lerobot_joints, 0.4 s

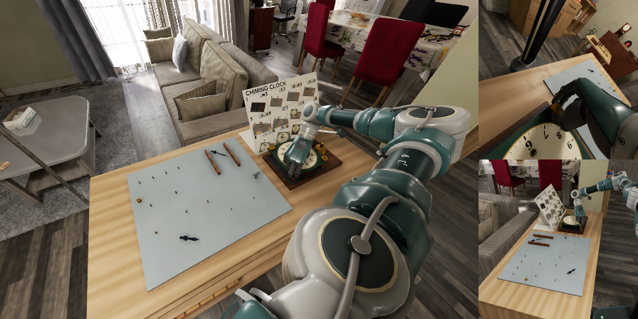R joints 88 101 -114 76 127 -88 -130, 237 -550 87, -1 0 -100, -13 99 1, 18, tips 14 30 124, 24 60 125, 6 64 125, -10 41 63, -21 40 57. Torso joints 654. Base. Head -49 47. Camera 103 -67 645, 45 -51 -73, -75 -66 0
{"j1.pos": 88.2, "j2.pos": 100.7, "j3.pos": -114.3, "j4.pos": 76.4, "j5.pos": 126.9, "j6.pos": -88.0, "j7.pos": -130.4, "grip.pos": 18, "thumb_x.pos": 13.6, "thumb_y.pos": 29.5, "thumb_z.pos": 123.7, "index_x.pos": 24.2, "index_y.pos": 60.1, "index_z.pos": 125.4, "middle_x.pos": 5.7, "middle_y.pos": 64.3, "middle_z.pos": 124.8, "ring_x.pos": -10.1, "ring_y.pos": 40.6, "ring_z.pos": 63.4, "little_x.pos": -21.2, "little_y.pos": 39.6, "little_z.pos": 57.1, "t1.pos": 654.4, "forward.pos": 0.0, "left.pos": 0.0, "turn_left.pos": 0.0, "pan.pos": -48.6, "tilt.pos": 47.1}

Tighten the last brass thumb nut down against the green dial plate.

{"j1.pos": 87.9, "j2.pos": 105.5, "j3.pos": -113.2, "j4.pos": 79.3, "j5.pos": 131.1, "j6.pos": -80.4, "j7.pos": -117.7, "grip.pos": 2, "thumb_x.pos": 18.3, "thumb_y.pos": 51.5, "thumb_z.pos": 115.7, "index_x.pos": 22.1, "index_y.pos": 48.1, "index_z.pos": 120.4, "middle_x.pos": 5.5, "middle_y.pos": 53.2, "middle_z.pos": 119.8, "ring_x.pos": -10.0, "ring_y.pos": 40.5, "ring_z.pos": 59.6, "little_x.pos": -20.8, "little_y.pos": 39.7, "little_z.pos": 54.3, "t1.pos": 651.0, "forward.pos": 0.1, "left.pos": -0.1, "turn_left.pos": 0.0, "pan.pos": -48.5, "tilt.pos": 47.1}
